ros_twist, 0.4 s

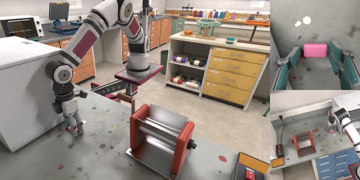R 358 -602 21, 0 0 -100, 99 -14 0, 63. Camera 848 -867 487, -49 72 -50, 82 57 1

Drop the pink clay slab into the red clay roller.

twist: {linear: {x: 0.001, y: 0.001, z: -0.001}, angular: {x: 0.00, y: 0.00, z: 0.00}}
gripper: {position: 0.040}
